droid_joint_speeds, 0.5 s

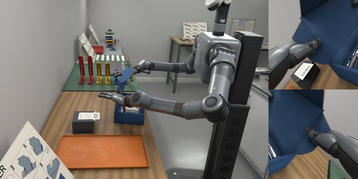R joints -1 41 -15 115 48 -33 -9, 582 -207 124, 40 27 -87, 74 46 49, 48, tips 72 86 86, 34 146 92, 6 156 97, -22 148 93. L joints 13 61 -42 111 20 -14 38, 586 176 116, 38 -28 -88, -75 47 -47, 48, tips 73 -86 87, 33 -143 96, 6 -157 97, -22 -148 93. Torso joints 703. Base. Camera 430 1306 693, 4 -93 -37, -100 -7 5

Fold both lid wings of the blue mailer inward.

[-0.29, -0.89, 0.02, 0.14, -1.45, -0.25, 0.56, 0.51, 0.000, 0.000, 0.000, 0.000, 0.000, 0.000, 0.000, 0.000, 0.000, 0.000, 0.000, 0.000, -0.44, -0.80, 0.35, 0.17, -0.93, -0.74, 0.23, 0.53, -0.003, -0.001, -0.002, 0.000, 0.000, 0.000, 0.000, 0.000, 0.000, 0.000, 0.000, 0.000, 0.002, 0.000, 0.000, 0.000]
